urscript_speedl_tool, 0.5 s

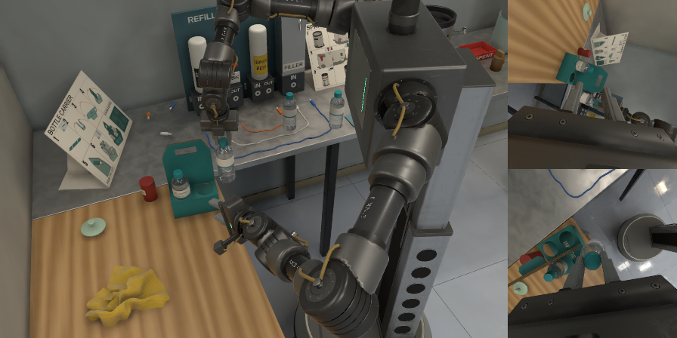R -143 886 1141, 1 97 23, 100 0 -5, 30. L -141 862 818, -59 37 71, -23 -93 29, 36. Base. Camera 1144, -3 66 75, 100 5 0

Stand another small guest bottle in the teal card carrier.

speedl(in_tool([-0.053, -0.128, 0.006, 0.00, 0.00, -0.03]), a=5) # right
rq_move(200) # right
speedl(in_tool([0.000, 0.000, 0.000, 0.00, 0.00, 0.00]), a=5) # left
rq_move(173) # left
set_base([0.000, 0.000, 0.000])
